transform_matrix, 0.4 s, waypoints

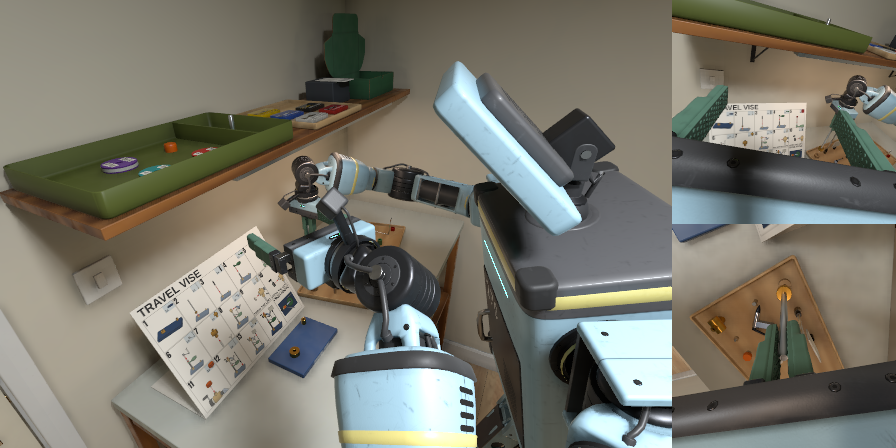R 550 -393 222, 0 1 -100, 91 -42 0, 9. L 450 105 526, 73 -67 -7, -68 -74 1, 110. Base. Camera 310 551 782, 14 -87 -48, -99 -15 -4
right matrix: 0.417 0.909 -0.003 0.550 0.909 -0.417 0.006 -0.393 0.004 -0.005 -1.000 0.222; gripper: 0.009
left matrix: 0.058 -0.676 0.734 0.450 -0.041 -0.737 -0.675 0.105 0.997 0.009 -0.071 0.526; gripper: 0.110
base: 0.000 0.000 0.000

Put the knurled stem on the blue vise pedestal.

right matrix: 0.016 1.000 0.000 0.549 1.000 -0.016 0.006 -0.305 0.006 0.000 -1.000 0.222; gripper: 0.000
left matrix: 0.058 -0.676 0.735 0.450 -0.041 -0.737 -0.675 0.105 0.997 0.009 -0.070 0.526
